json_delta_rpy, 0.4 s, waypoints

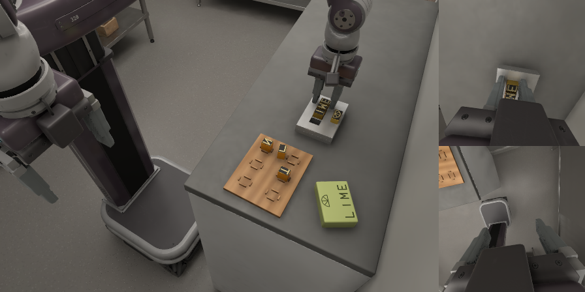R 313 -281 237, 0 0 -100, 0 -100 0, 94. L 525 207 42, 1 1 -100, 100 2 1, 31. Camera 620 -372 577, -36 49 -79, 85 53 -5

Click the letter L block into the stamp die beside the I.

{"right": {"position": {"x": 1.1, "y": 0.3, "z": -0.5}}, "left": {"position": {"x": -0.3, "y": -10.9, "z": 26.5}, "rotation": {"roll": 0.0, "pitch": 0.0, "yaw": -4.7}}}
